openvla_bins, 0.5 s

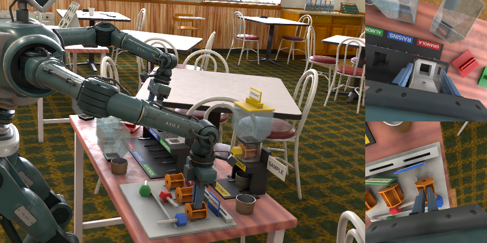R 41 228 1261, -9 94 31, 35 33 -88, 8. L -123 -39 1771, -31 93 20, -39 -32 86, 67. Base. Camera 667, 8 -95 -31

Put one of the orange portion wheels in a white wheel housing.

129 115 125 128 128 128 0 131 116 124 128 128 128 168 128 128 128
